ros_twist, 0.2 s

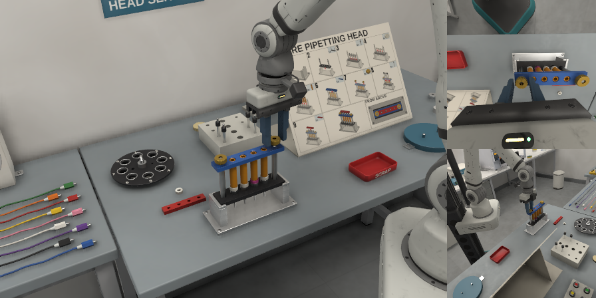R 411 -191 178, 0 0 -100, 66 75 0, 32. Base. Camera 234 622 665, 29 -80 -52, -95 -31 -6

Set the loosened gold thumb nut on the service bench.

twist: {linear: {x: 0.004, y: -0.001, z: 0.001}, angular: {x: 0.00, y: 0.00, z: -0.94}}
gripper: {position: 0.040}
cmd_vel: {linear: {x: 0.000, y: 0.000}, angular: {z: 0.00}}
